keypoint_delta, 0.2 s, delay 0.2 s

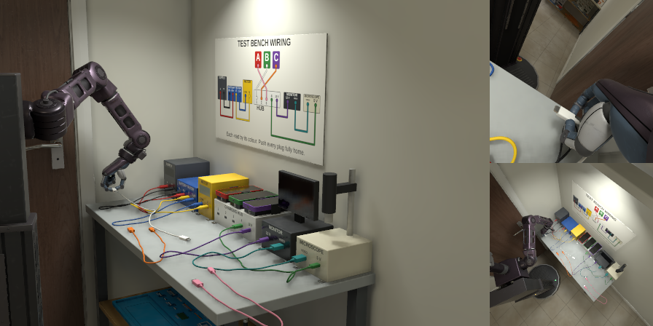R -443 455 1848, 1 100 0, -93 0 -38, 1, tips 14 30 89, 15 49 91, 5 37 53, -8 35 47, -18 35 43. Base. Camera 523, 0 19 98, 100 0 0

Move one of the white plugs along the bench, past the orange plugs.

R499542459503500484514500483t503516490i504484490m500500500r500499501l500500500 B500500500
